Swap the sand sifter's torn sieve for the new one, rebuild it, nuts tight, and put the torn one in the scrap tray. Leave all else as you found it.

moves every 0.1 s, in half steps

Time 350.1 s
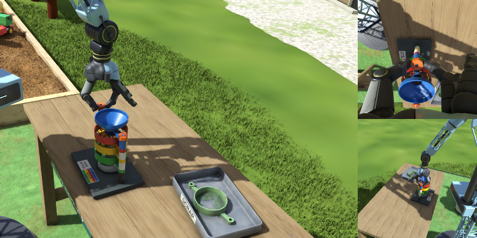C531 R449666535500600500592500539024t500474675i530618663m500522677r470611668e401500493

R499498502501602498500t500499500i500504496m500501500r500509493
R499498502501562498500t500499500i500505496m500501500
R500498503500508500500t500499500m500501500
R502498501500454500500t500499500
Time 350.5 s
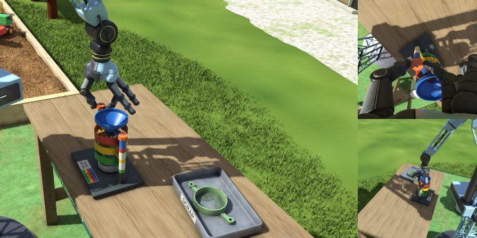C531 R449665536500600500600500495029t500472676i530622659m500524678r470618663e398499497

R500500500500416500500t500497500m500502500e521506463
R500500497500398500500t500495500m500504500
R500500497499394502500t500496500
R498500499499396502500t500498500i500501499m500503500r500503497
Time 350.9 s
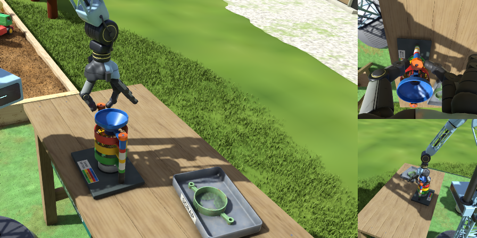C531 R449665536500600500579500561035t500468676i530622659m500527678r470618663e402501489

R500500500500396500500m500502500r500505496
R500500500500396500500t500504500i500502498m500496500r500506494
R500500500500396500500t500505500m500495500
R500502500500420500500t500505500
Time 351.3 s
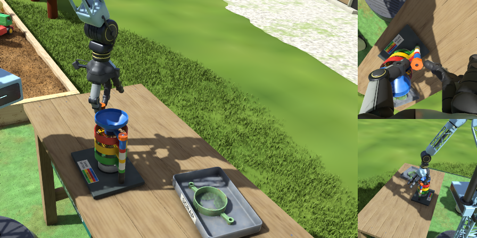C531 R449665536501600500513500599032t500470676i530624658m500525678r470620661e407503480

R501500498500470500500t500505500m500496500
R498500499500524500500t500501500m500499500
R497500500500570500500t500504498i500498502m500492497r500504496
R499500502502598501500t500511496i500493506m500481493r500501499
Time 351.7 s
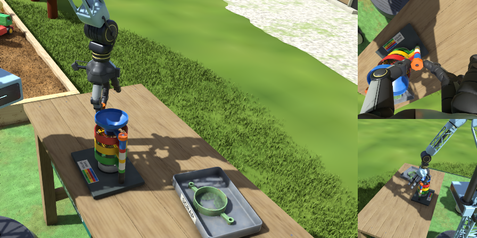C531 R449665536501600500522500598028t500473676i530624657m500524678r470619662e407503482

R500498500500606500500t500518493m500471488r500497502
R500498500500606500500t500518493i500492506r500495504
R500498500500606500500t500519493i500492506r500494504
R500496500501604498500t500513496i500496503m500481493r500499501
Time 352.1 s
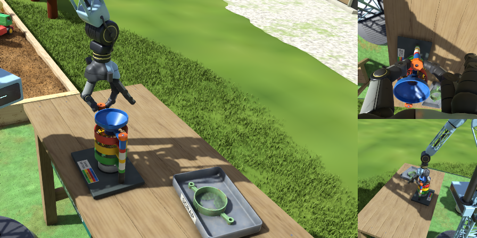C531 R449666535500600500585500552024t500474675i530615664m500521677r470611668e402501490

R499496502501604498500t500504499i500502499m500494498r500503498
R499496502500596500500t500499500i500505496m500501500r500506495
hold
R500498503498504499500t500499500m500500499r500503498
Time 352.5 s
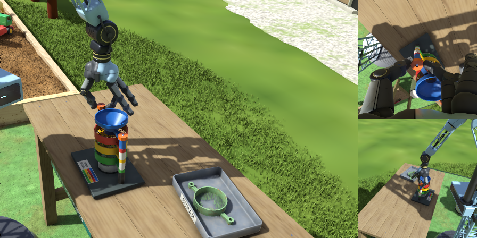C531 R449665536500600500600500493028t500472676i530617663m500524678r470611668e398499497

Rt500499500m500500499
R500500500500494500500t500497500m500503500
Rt500496499m500504500
Rm500503500
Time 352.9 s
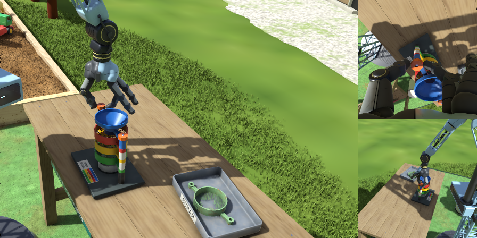C531 R449665536500600500600500497033t500470676i530618662m500525677r470613666e398499497

R498500499500492500500t500499500i500503498m500503500r500505496
R498500499500456500500i500504497r500507494
R498500496500418500500i500505496m500502501r500509492
R500500497500398500500r500508493
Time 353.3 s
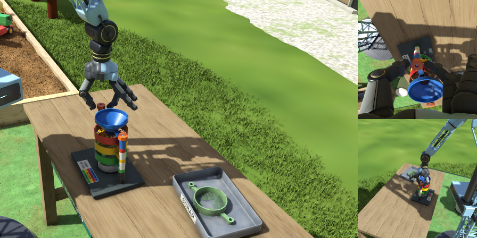C531 R449665536500600500596500529037t500468675i530622659m500528678r470616664e400500493

R498500499499394502500r500509492
R500502500499394502500r500509492
R501502498500396500500i500501499m500499500r500506495
R501500498500396500500t500503501m500495500e527514450
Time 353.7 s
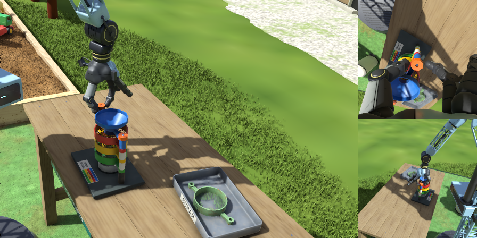C531 R449666535501600500546500589037t500469675i530624658m500529678r470623659e405502485

R498498499499396502500t500504501
R500500500502430501500t500504500m500495500
R500500500502482501500t500506500m500495500
R498500499500536500500t500503499m500495499
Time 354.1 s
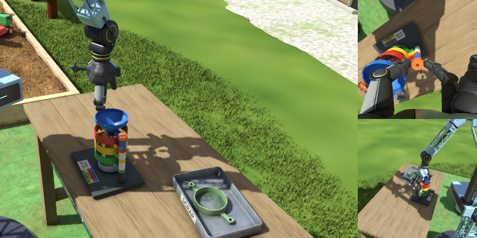C531 R449665535500600500499500600029t500472676i530624657m500525679r470625657e409504478

R500500500500578500500t500508497i500495504m500487495r500497503
R500500500500600500500t500514494i500493506m500477490r500493506
R500500500500606500500t500516494i500493506m500474489r500492507
R500498500500606500500t500518494i500492506m500472489r500492506
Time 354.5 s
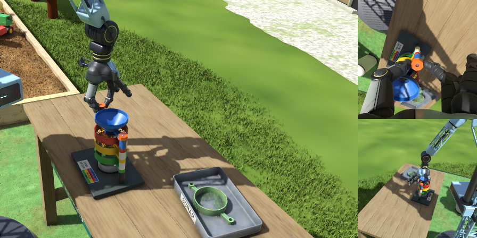C531 R449666535500600500561500579024t500475675i530619662m500522677r470620661e404502486

R500496500500604500500i500492506m500472489r500492506
R500498500500604497500t500511496i500497502m500483494r500497502
R500498500500604497500t500502499i500503498m500497499r500504497
R499498502500590500500t500500499i500506496m500501500
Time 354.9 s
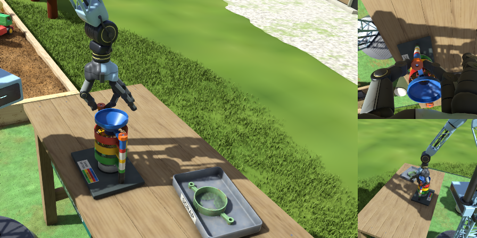C531 R449666535500600500599500512025t500474675i530614666m500522678r470614665e399500495

R500498500500542500500t500499500m500501500
R500498500500486500500m500501500
R500498500500436500500t500499500r500501499
R500500500500406500500t500497499i500500499m500503499
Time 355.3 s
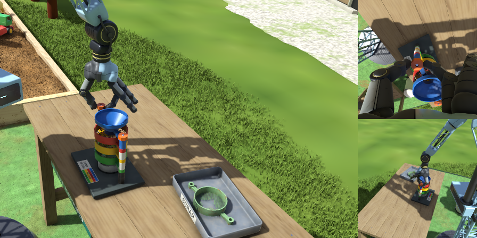C531 R449665536500600500599500514029t500472675i530619662m500524678r470618662e399500494

R498500499500396500500
R498500499499394502500t500497500i500499500
R500500497499394502500t500499500m500502500r500501499
R501502498500396500500t500499501i500510491m500500501r500506495
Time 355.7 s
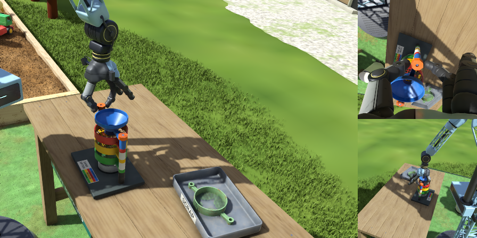C531 R449665535500600500560500580034t500469675i530613667m500527677r470619662e404501486

R500500500500396500500t500503501i500512490m500497501
R500500500500400500500
R500500500502440501500t500504500m500495500
R498500499500492500500t500505500
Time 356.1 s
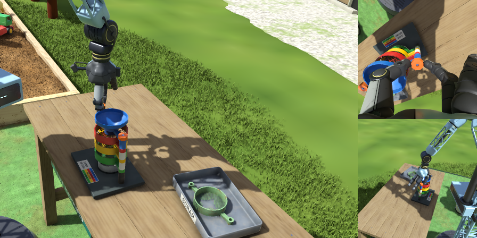C531 R449665535500600500498500600030t500472676i530622660m500525678r470625657e408504478

R497500500500544500500t500501499m500497499
R500500500500584500500t500506498i500500499m500489496r500498502
R501498498500602500500t500512496i500497503m500479492r500494505
R500498500500606500500t500518493i500493506m500472488r500491507
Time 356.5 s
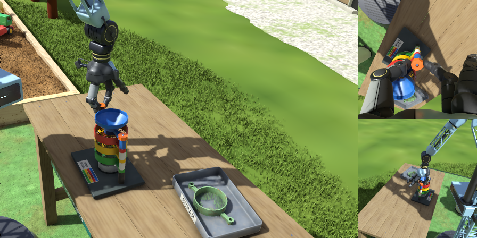C531 R449666536500600500548500588026t500474675i530620661m500523678r470623659e405502485

R500498500500606500500i500492506r500492507
R500498500500606500500t500518493i500492506m500472488r500492506
R500498500501604498500t500509497i500498501m500486495r500498501
R500498500501604498500t500499500i500505496m500500501r500504497
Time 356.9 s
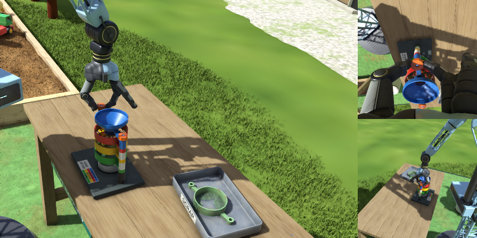C531 R449666535500600500596500527024t500475675i530612667m500522677r470613666e400500493

R500496500500580500500m500501500
R500498500498530499500t500499500i500504497m500501500
R500500500498476499500i500502499
R498500499500430500500t500499500i500501499m500501500
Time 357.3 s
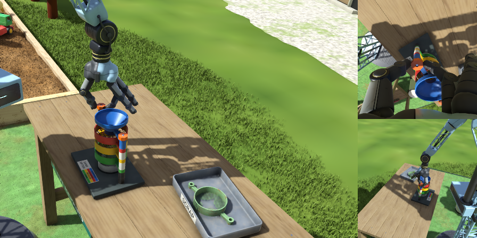C531 R449665536501600500600499501029t500472675i530618663m500524678r470620662e398499497

R500500497499402502500t500497500m500504500
R500500497499394502500t500496500
R500500500500394500500t500498500m500502500
R500500500500396500500t500499500i500503498m500502500r500501499e528510451
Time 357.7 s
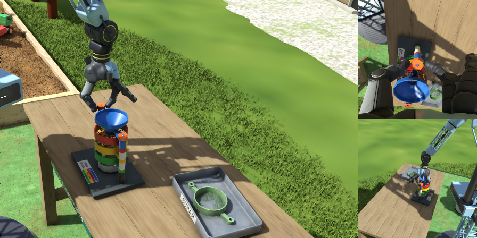C531 R449665535500600500572500570035t500469675i530618662m500527678r470620662e403501488

R500500500499396502500t500501500i500507494m500498500r500505495
R500500500500396503500t500504500i500506495m500495500
R500500500502404501500m500495500
Rt500504500m500495500
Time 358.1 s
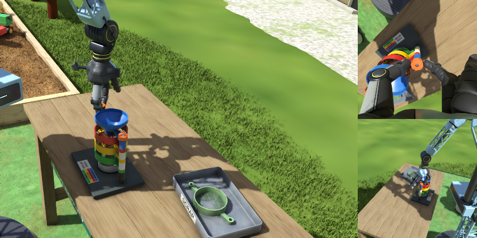C531 R449665535500600500504500600030t500472675i530623658m500525678r470620661e409504478

R498500499500502500500t500504501m500499500
R499500502500554500500t500502500m500494498r500505496
R500500500500590500500t500508497i500497503m500483494r500502499
R498500499500604500500t500515494i500493506m500473489r500498502
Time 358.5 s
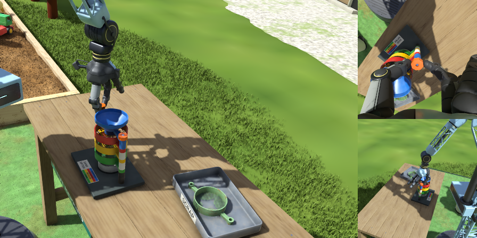C531 R449665535500600500533500594027t500474676i530624657m500524678r470621660e407502482

R500500500500606500500t500516493i500491508m500472488r500492506
R498498499500606500500t500517494i500492507
R498498499500606500500t500515495i500494505m500476491r500494505
R500498500498604499500t500507498i500499500m500489497r500501500
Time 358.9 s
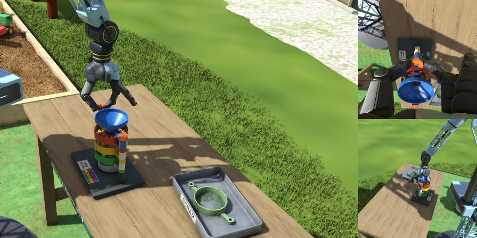C531 R449666535500600500591500542024t500475675i530615665m500522678r470614666e402500491

R500498500498604499500t500499500i500505496m500500501r500505496
R499498502501570498500m500501500
R500498500501520498500t500499500
R501498498500492500500m500500499
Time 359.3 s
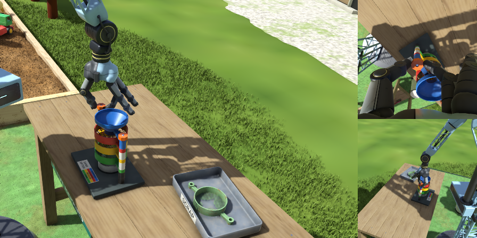C531 R449665535500600500600500493029t500473675i530619662m500524678r470615665e398499496

Rt500498499i500501499m500501499r500504497
R500500500t500496499m500504499
hold
Rt500497500i500501499m500503500r500503498
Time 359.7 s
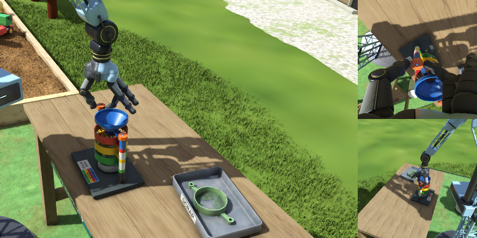C531 R449665535500600500600500497034t500470675i530619662m500527677r470618663e399499496

R498500499500472500500t500499501i500503497m500502501r500504497
R498500499500430500500i500504497r500505496
R500502500500402500500i500504496r500505495
R500502500500396500500m500501500
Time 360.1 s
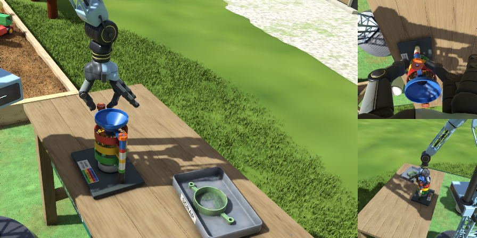C531 R449666535500600500592500540037t500468676i530623659m500529678r470622660e401500492

R498500499499396502500i500502498r500503497
R498500499499394502500r500503497
R501500498500394500500t500502500m500497500r500505495
R501500498500396500500t500505500m500495500
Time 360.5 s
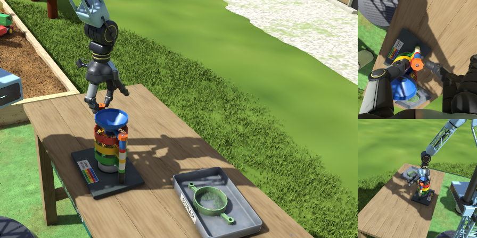C531 R449666535500600500535500593037t500469676i530625657m500529678r470620661e406502483

R500500500500412500500
R500500500500460500500t500504500m500495500
R500500500500514500500t500504500m500496500
R497500500500564500500t500503499i500498502m500494498r500504496
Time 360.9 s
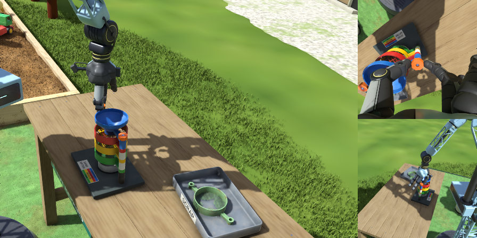C531 R449666535501600500504500600028t500473676i530625657m500525678r470619662e408503479

R498500499500594500500t500509497i500494505m500485494r500502499
R500498500500604500500t500515494i500493506m500475489r500498502
R500498500500606500500t500517493i500492506m500472488r500495504
R500498500501606498500t500518494i500492506m500472489r500492506
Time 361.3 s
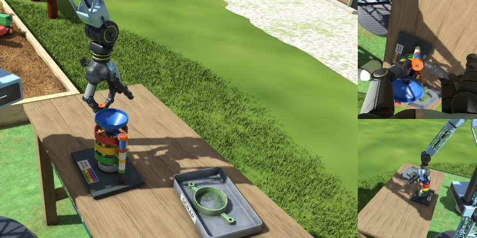C531 R449666535500600500570501571024t500475675i530618662m500523677r470618663e404501488

R500496500501604498500t500514495i500495504m500478492r500494504
R500496500501604498500t500505499i500501500m500492498r500501499
R500498500500602500500t500499500i500505496m500501500r500506495
R500498500500562500500r500506496
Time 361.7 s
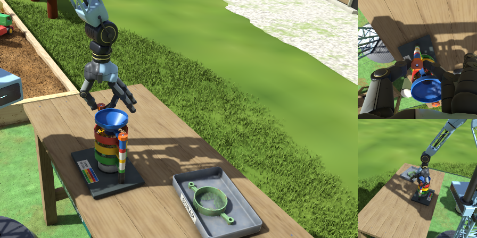C531 R449666535500600500599500510025t500474675i530616664m500523678r470614666e399500496

R500498500500508500500m500501499
R500498500500454500500t500500499m500501499
R500500500500416500500t500498499m500502499
R500500500500398500500t500497500m500503500
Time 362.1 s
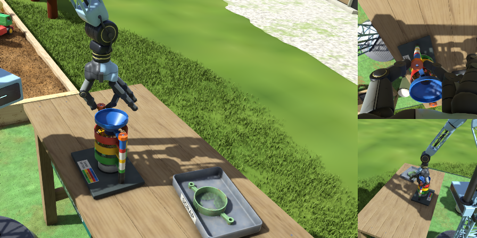C531 R449666536500600500597500525029t500472675i530619661m500525677r470619662e400500494

R498500499500394500500t500497500
R498500499500394500500t500498500
R501500498500396500500i500501499r500502499
R501500498499396502500t500502501i500506496m500498501r500506494e528514451
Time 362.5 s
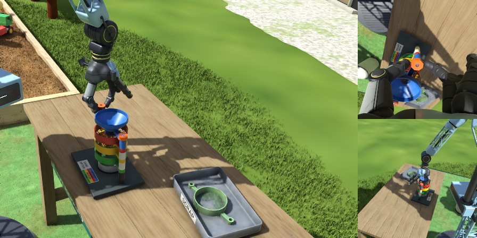C531 R449666535500600500550500586034t500469675i530619661m500527677r470619662e405502485

R498500499499396502500t500503501m500497501
R500502500500420500500
R500500500500470500500t500505500m500495500
R499500502500524500500t500501499m500497499
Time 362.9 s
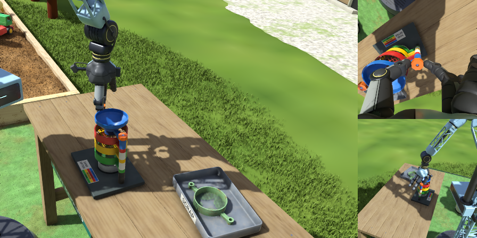C531 R449666535500600500498500600030t500472676i530625657m500525678r470619662e409504478

R500500500500570500500t500507498i500496503m500489497r500503497
R498500499500598500500t500513496i500493506m500479492r500499500
R498498499501606498500t500519493i500493506m500471488r500496503
R500498500501606498500i500492506r500495504
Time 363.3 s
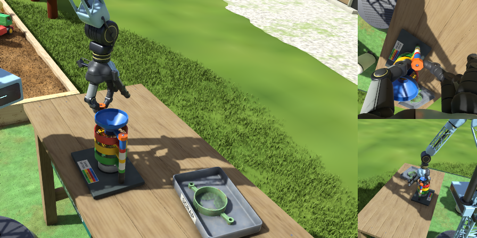C531 R449666535500600500558500581024t500475675i530619661m500522678r470614666e405502486

R500498500500606500500i500492506r500496503
R500498500500604500500t500512496i500496503m500480493r500499501
R500498500500604500500t500504499i500502498m500494498r500502499
R500496500500596500500t500499500i500505496m500501500
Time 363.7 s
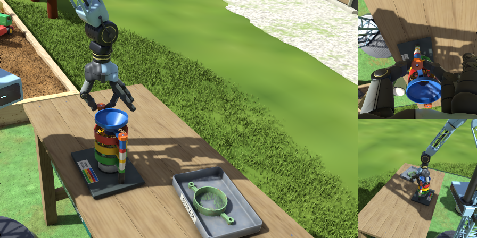C531 R449666535500600500599500516025t500475675i530614666m500523678r470611669e400500494

Rr500503498
R500498500498498499500t500499500i500503498m500501500
R500500500498446499500
R500500500500410500500t500497500m500503500
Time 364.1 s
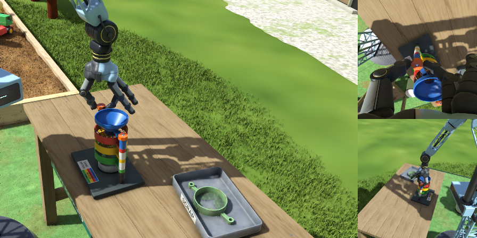C531 R449666536500600499600500510029t500473676i530619662m500524678r470613667e399500495

R498500499502396501500t500496500m500504500
R500500497500394500500t500496499
R500500500500394500500i500501500r500502499
R500500500499396502500t500500501i500506495m500499500r500510491
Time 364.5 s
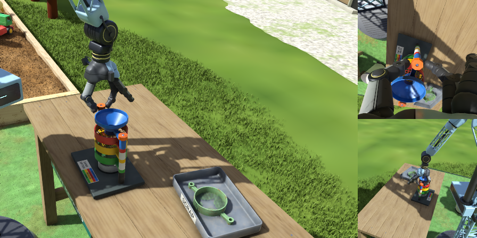C531 R449666536501600500563500578036t500469675i530619662m500528678r470613666e404501487

R501500498499396502500t500503501m500495500r500511490
R498500499500396500500
R500500500502430501500t500505500m500495500
R500500500500482500500t500505500m500499500
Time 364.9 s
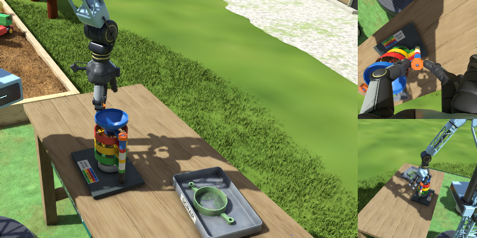C531 R449665535500600500499500600030t500471676i530624657m500525678r470619662e408504478

R500500500500534500500t500503499m500495498r500506495
R497500500500578500500t500507497i500495504m500486495r500503497
R498500499500600500500t500513495i500493506m500477491r500499501
R500498500500606500500t500517493i500493506m500472488r500493506
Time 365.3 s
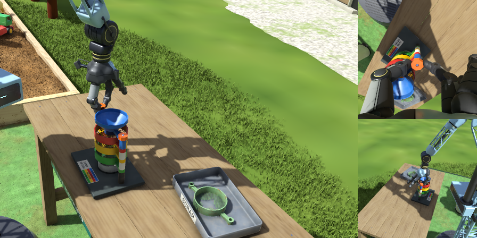C531 R449666535500600500544500590025t500474675i530621660m500523678r470621660e405502484

R500498500500606500500i500492506r500492506
R498498499501606498500t500518493i500492506m500472488r500492506
R498496499501604498500t500511497i500497502m500483494r500498502
R500496500500604500500t500502499i500503498m500497499r500504497
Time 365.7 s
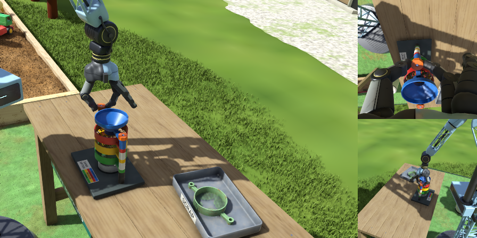C531 R449666535500600500595500531024t500475675i530613666m500522678r470613667e400500493

R500498500500588500500t500499500i500506496m500501500r500506496
R499498502498540499500t500499500
R500498500498500499500t500499500m500501500
R500498500500490500500t500499500
